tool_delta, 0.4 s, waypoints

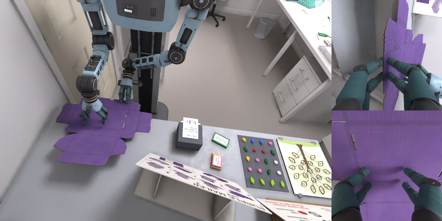R -278 770 476, -1 99 -17, 100 0 -6, 71, tips 18 -43 131, 19 44 131, -19 43 131, -19 -43 131. L -158 796 621, -6 47 -88, -3 -88 -47, 0, tips 18 7 130, 19 -7 131, -19 -8 131, -19 7 130. Base. Camera 1582, 8 81 58, 99 -10 0

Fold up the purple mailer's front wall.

R504501518500500501499t500500500i500500500m500500500r500500500 L501499501501500500500t500493497i500516491m500509496r500491496 B500500500
